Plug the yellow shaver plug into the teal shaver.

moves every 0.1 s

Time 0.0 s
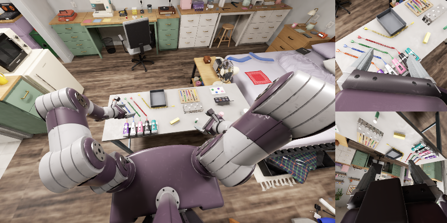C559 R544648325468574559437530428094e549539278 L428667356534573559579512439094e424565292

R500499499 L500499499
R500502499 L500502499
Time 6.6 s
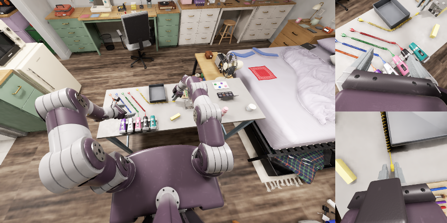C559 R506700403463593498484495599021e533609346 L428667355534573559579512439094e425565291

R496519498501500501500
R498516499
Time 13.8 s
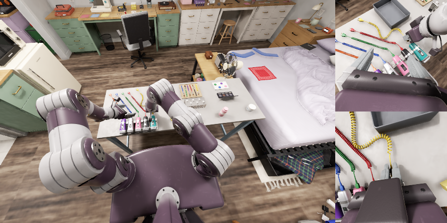C559 R464704374491592538599504513011e490589327 L428668355535573559579512439094e425566291

R500498495499499500500
R499498493
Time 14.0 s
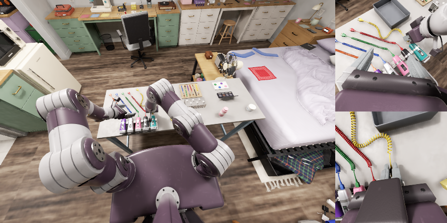C559 R463703373491592537599504513011e490588327 L428668355535573559579512439094e425566291

R500498494
R502499494
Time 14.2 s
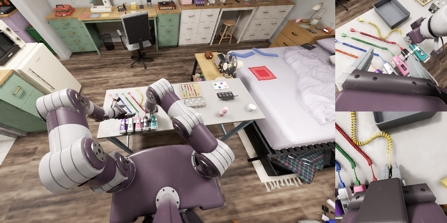C559 R463703372491592537599504514011e489588327 L428668355535573559579512439094e425566291

R503500494
R502500494
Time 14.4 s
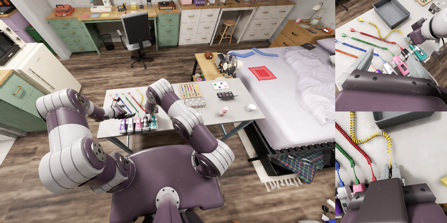C559 R464703371491592537599504513011e489588326 L428668355535573559579512439094e425566291

R502499494
R502499494
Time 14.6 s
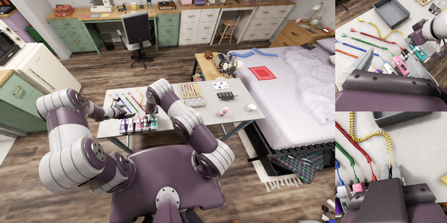C559 R464703369491592537599504513011e489587326 L428668355535573559579512439094e425566291

R502499495
R501499496
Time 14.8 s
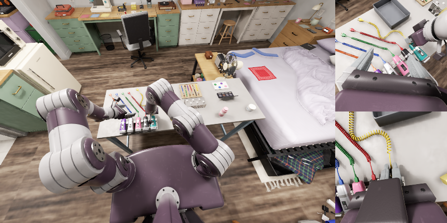C559 R464703369491592537599504513011e489587326 L428668355535573559579512439094e425566291

R501500496
R502500495
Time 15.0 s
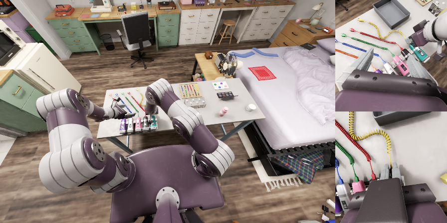C559 R464703368491592538599504513011e489587325 L428668355535573559579512439094e425566291

R502500494499500500500
R502500494
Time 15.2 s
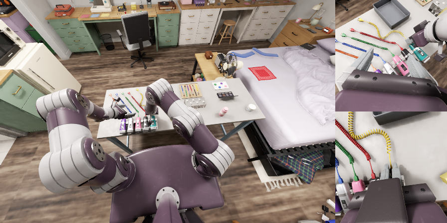C559 R464703368491592537599504513011e489587325 L428668355535573559579512439094e425566291

R502500493
R502500492
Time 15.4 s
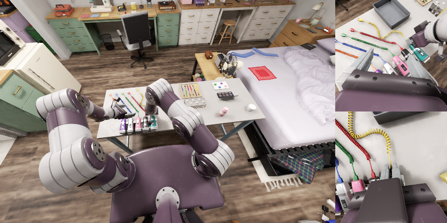C559 R464703367491592538599504514011e488586324 L428668355535573559579512439094e425566291

R502500492
R502500491
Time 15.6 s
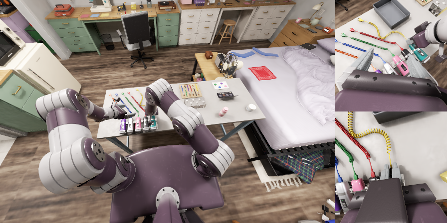C559 R464703366491592538599504514011e488586324 L428668355535573559579512439094e425566291

R502500491
R502500492 L501499499
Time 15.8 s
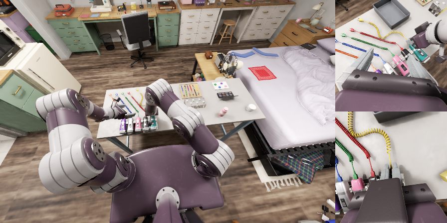C559 R464703366491592538599504514011e488586323 L428668355535573559579512439094e425566291

R501499499499500500500
hold
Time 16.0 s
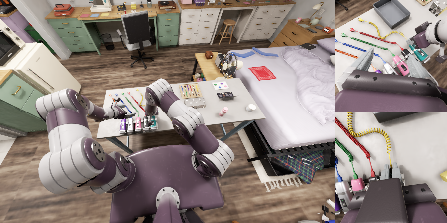C559 R464703366491592537599504514011e488586323 L428668355535573559579512439094e425566291

hold
R501499498 L501499499
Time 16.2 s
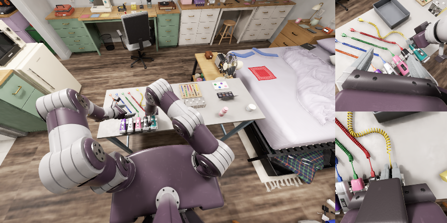C559 R464703367491592537599503514011e488586324 L428668355535573559579512439094e425566291

hold
hold
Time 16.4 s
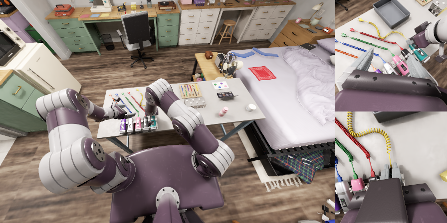C559 R464703366491592537599504514011e488586324 L428668355535573559579512439094e425566291

R501500499
R501500500
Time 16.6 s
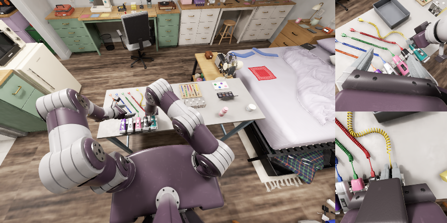C559 R464703366491592537599504514011e488586324 L428668355535573559579512439094e425566291

hold
hold
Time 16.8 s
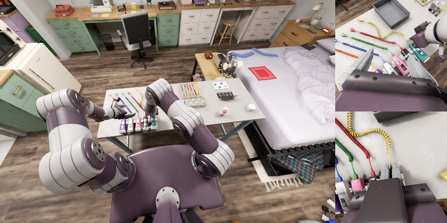C559 R464703367491592537599504514011e488586325 L428668355535573559579512439094e425566292

R501500501500500500515
hold
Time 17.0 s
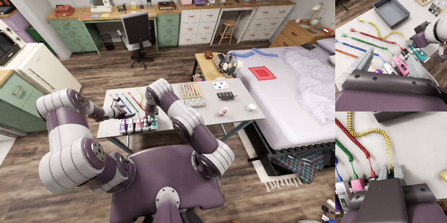C559 R464703367492593537599504514020e488586325 L428668355535573559579512439094e425566292

hold
hold
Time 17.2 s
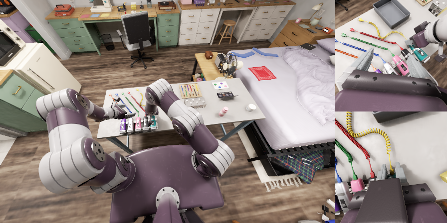C559 R464704367492593537599504514026e488587325 L428668355535573559579512439094e425566291

R500497499
R501492499
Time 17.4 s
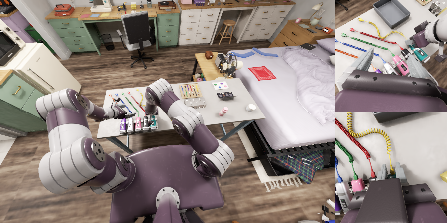C559 R464703367492593537599504514026e488586325 L428668355535573559579512439094e425566291

R501486499500500500512
R501476501
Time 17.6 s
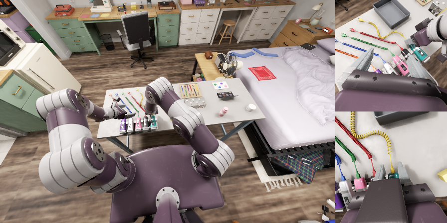C559 R464701367492593537599504514037e489584324 L428668355535573559579512439094e425566291

R501466503500500500510
R501458503
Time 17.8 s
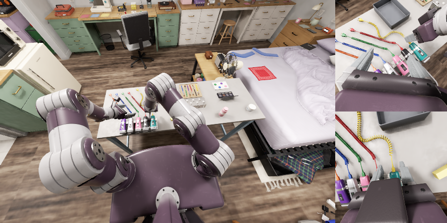C559 R464693368491593537599504514047e490578323 L428668355535573559579512439094e425566291

R501457503
R501464502
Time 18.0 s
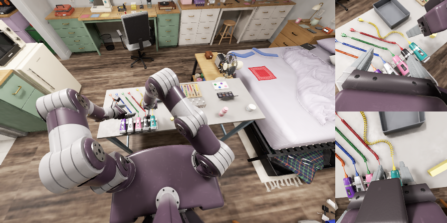C559 R464682369491592537599504514047e493571321 L428668355535573559579512439094e425566291

R501474501
R501486500
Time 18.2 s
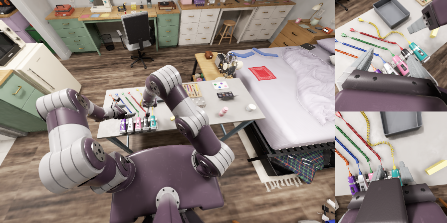C559 R464677369491593537599504514047e495567319 L428668355535573559579512439094e425566292

hold
hold
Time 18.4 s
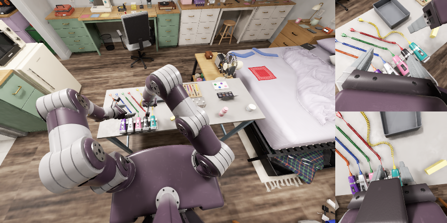C559 R464677369492593537599503514047e495566319 L428668355535573559579512439094e425566291

R502499499
hold
R501499499
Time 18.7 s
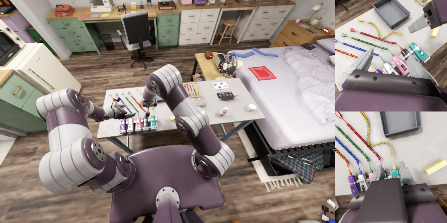C559 R464677369492593537599503514047e495566319 L428668355535573559579512439094e425566291

hold
hold
